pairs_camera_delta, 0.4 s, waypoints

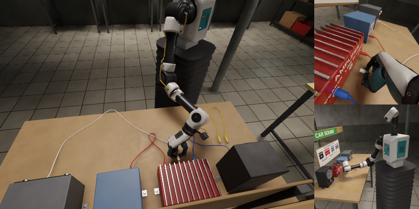R 94 257 703, 4 92 38, -99 9 -13, 2, tips 18 32 107, 19 53 109, 7 46 62, -10 43 55, -22 42 51. Base. Camera 716, 3 -67 -74

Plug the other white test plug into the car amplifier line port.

position x=-1 y=-1 z=-1 grip=-2 thumb thumb_x=+0 thumb_y=+3 thumb_z=-3 index index_x=+3 index_y=-13 index_z=-10 middle middle_x=+0 middle_y=+0 middle_z=+0 ring ring_x=+0 ring_y=+0 ring_z=+0 little little_x=+0 little_y=+0 little_z=+0 | base forward=+0 left=+0 turn_left=+0.0
